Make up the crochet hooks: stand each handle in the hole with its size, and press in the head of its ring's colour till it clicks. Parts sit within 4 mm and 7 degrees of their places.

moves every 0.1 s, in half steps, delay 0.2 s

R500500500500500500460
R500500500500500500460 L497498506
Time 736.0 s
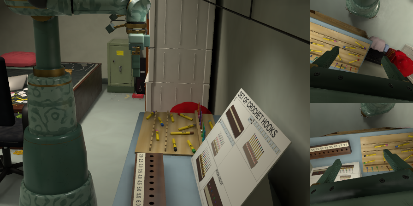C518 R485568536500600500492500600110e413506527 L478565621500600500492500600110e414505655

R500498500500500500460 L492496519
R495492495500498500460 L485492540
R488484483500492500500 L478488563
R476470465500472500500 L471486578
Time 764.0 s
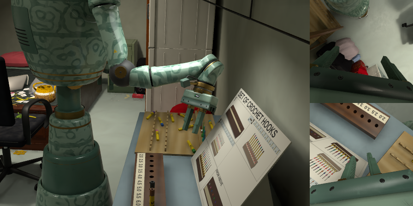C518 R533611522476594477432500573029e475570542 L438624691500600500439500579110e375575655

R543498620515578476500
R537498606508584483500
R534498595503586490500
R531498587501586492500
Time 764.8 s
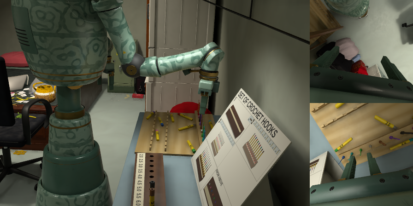C518 R549611566493600502539500592029e482569575 L438624691500600500439500579110e375575655

R529496585498586496500e511476559
R531498589496586497500
R534502599496584497500
R538508612496580497500
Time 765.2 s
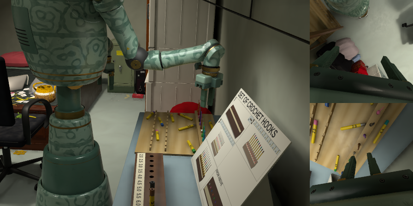C518 R555611583498600502585501552029e484564588 L438624691500600500439500579110e375575655

R538532610496568499500
R533570593498550498500
R521594560500530498500
R509592525500514498500
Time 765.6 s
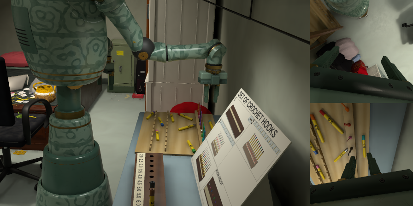C518 R563618605499600500600501507029e492556595 L438624691500600500439500579110e375575655

R502570504
R500544498
R498522496
hold
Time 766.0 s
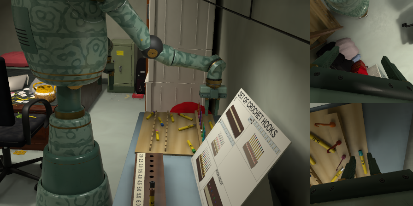C518 R564633609500600499600500500029e498554591 L438624691500600500439500579110e375575655

hold
hold
R500500500
hold
hold
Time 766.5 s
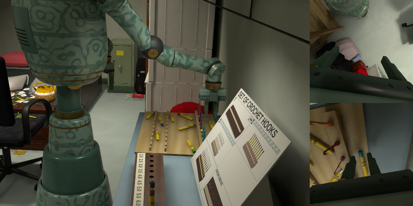C518 R564634608500600500600500500029e498555590 L438624691500600500439500579110e375575655

hold
hold
R498514500500500500493
R496528500
R498532502
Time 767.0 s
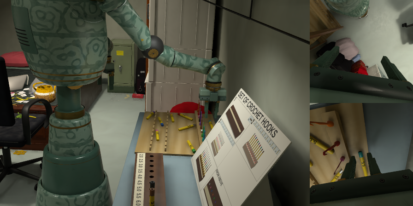C518 R564634609500600500600500500029e498555590 L438624691500600500439500579110e375575655

R498524502
R500512500
hold
hold
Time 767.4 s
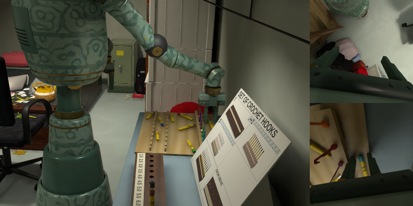C518 R563640609500600500600500500022e502553588 L438624691500600500439500579110e375575655

R500500500500500500477
hold
hold
hold
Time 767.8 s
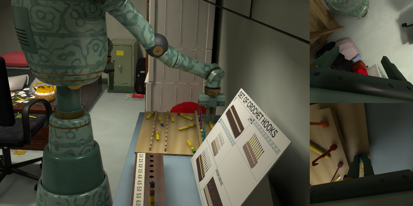C518 R563640609500600499600500500011e502552588 L438624691500600500439500579110e375575655

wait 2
R500488500
R500472498
R497442490502498500500
R493418477502490500500e450528516
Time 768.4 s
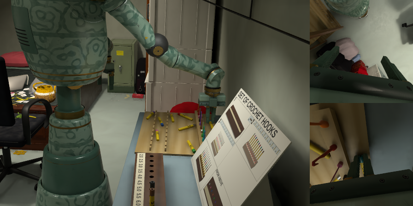C518 R564639609500600500600500500010e500554589 L438624691500600500439500579110e375575655

R485412443500468502500e448532502
R479422412500444502500
R478450402502426504500
R481474408504416503500
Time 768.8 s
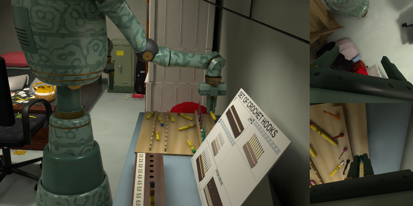C518 R562623601500600501599500516010e489561590 L438624691500600500439500579110e375575655

R482488420504412503500
R483492430502412504500
R486494435502412504500e501514441
R489494439502414504500e503512439
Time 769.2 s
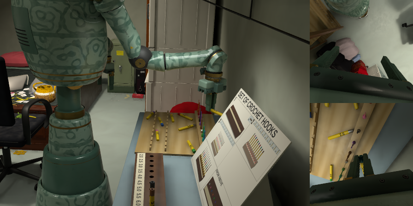C518 R558617583497600503573500568010e486565580 L438624691500600500439500579110e375575655

R487494441503414506500e503510443
R487494441501414506500e502508447
R487494441499414506500e499506444
R487492443499414504500
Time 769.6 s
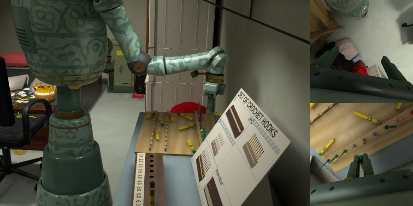C518 R555616570492600502519500598010e487568568 L438624691500600500439500579110e375575655

R487492443499414504500
R487494441499414506500
R487494441497414506500
R487494439497414504500
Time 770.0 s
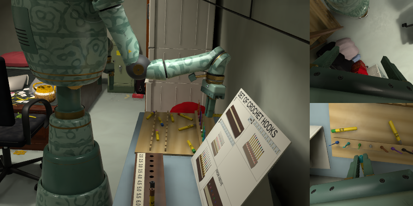C518 R552615558490599495458501591010e486568556 L438624691500600500439500579110e375575655

R484492437495414505500
R482492434491416507500
R477492426483418508500
R470492419475418507500
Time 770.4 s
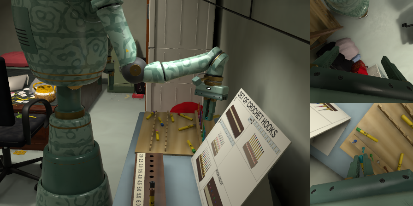C518 R549613546492599485413501549010e482567540 L438624691500600500439500579110e375575655

R459490408462424505500
R450488401452434500500
R439486395439450493500
R430486392428462487500
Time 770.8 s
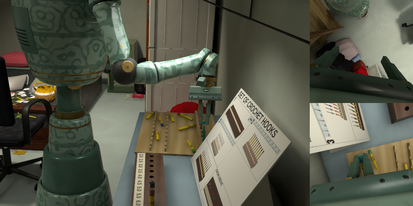C518 R542611528503592462400501495010e472561519 L438624691500600500439500579110e375575655

R426486390421472481500
R424486388420474475500
R424486386424476471500
R422484387428476471500e457460465
